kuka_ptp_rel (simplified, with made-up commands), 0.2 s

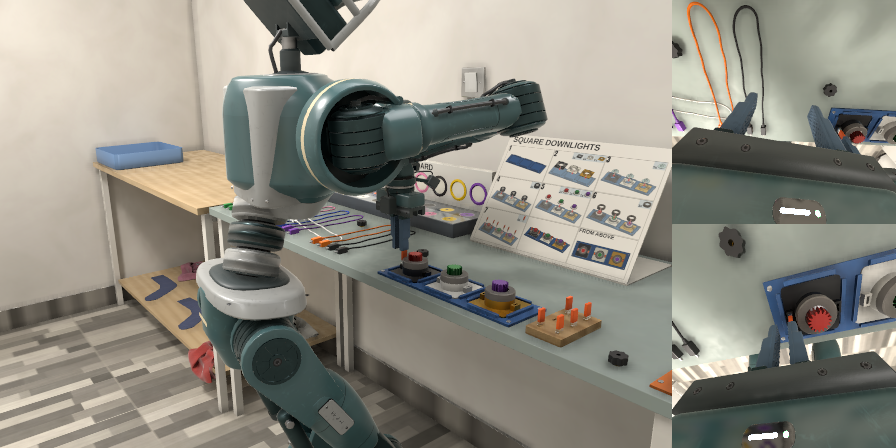R joints 96 4 -109 114 -92 72 -82, 287 37 64, 0 -1 -100, 19 -98 1, 13. L joints 90 54 -91 121 -90 89 -112, 380 198 129, -1 0 -100, 1 -100 0, 70. Torso joints 368. Base. Camera -372 -1037 456, 41 87 -26, 90 -43 -3

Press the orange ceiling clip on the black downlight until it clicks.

R: PTP_REL {A1 2.19, A2 3.57, A3 1.52, A4 3.26, A5 1.74, A6 1.18, A7 -0.83}
R: GRIP(15.9)
L: PTP_REL {A1 -0.01, A2 -0.04, A3 -0.03, A4 0.06, A5 -0.05, A6 -0.01, A7 0.10}
